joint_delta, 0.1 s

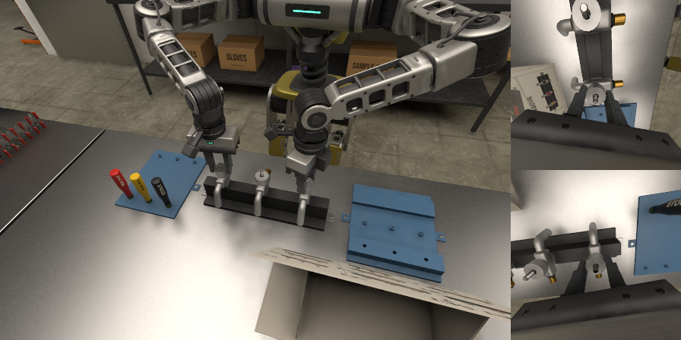R joints 97 23 -108 83 -82 76 -134, 495 -96 981, 0 0 -100, 22 -98 0, 33. L joints 98 30 -109 93 -83 75 139, 469 122 981, 0 0 -100, -98 21 0, 33. Torso joints 478. Base. Camera 896 223 1498, -60 -33 -73, -40 91 -8

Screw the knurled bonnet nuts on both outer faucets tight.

R504499495500504497769490 L490502514499492510231490 B500500500
